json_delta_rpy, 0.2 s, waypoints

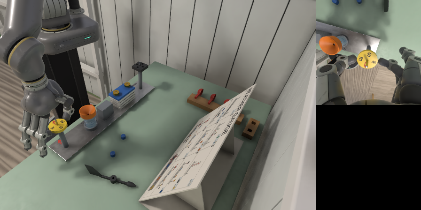R 524 -230 122, -1 4 -100, 41 -91 -4, 59, tips 0 -45 169, 30 94 176, 0 37 163, -30 95 176. Base. Camera 1083 -321 665, -53 51 -68, 67 74 4

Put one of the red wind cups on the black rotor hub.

{"arm": {"position": {"x": 0.2, "y": 1.1, "z": 22.1}, "grip": 0.42, "thumb": {"thumb_x": 0.0, "thumb_y": 0.9, "thumb_z": 1.2}, "index": {"index_x": 0.0, "index_y": 24.9, "index_z": -14.9}, "middle": {"middle_x": 0.0, "middle_y": 2.7, "middle_z": 4.9}, "ring": {"ring_x": 0.0, "ring_y": 23.3, "ring_z": -13.9}}, "base": {"forward": 0.1, "left": 0.0, "turn_left": 0.0}}
